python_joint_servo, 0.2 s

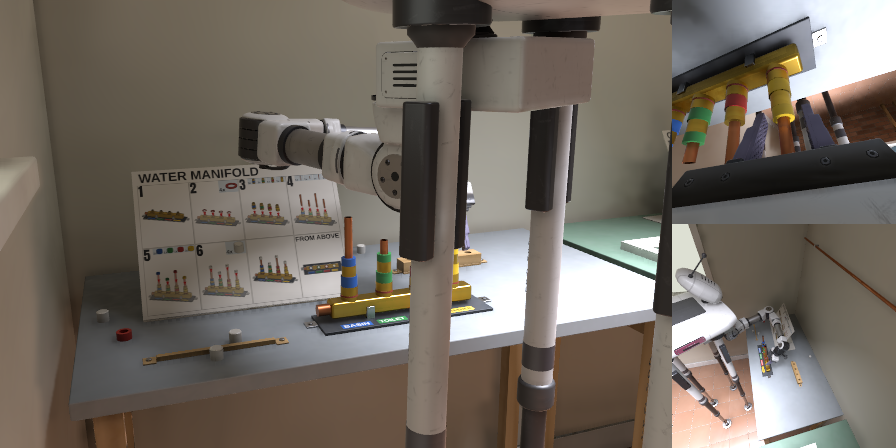R joints 0 94 93 119 56 91 101, 363 -293 945, -43 33 -84, -62 -79 0, 45. Torso joints 660. Base. Camera -281 757 1292, 65 -72 -24, -75 -66 -2
arm.servo_j([0.000, 1.636, 1.631, 2.072, 0.973, 1.587, 1.757])
arm.gripper.move(0.045)
torso.move(0.660)
base.move(0.000, 0.000, 0.000)

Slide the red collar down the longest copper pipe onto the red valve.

arm.gripper.move(0.048)
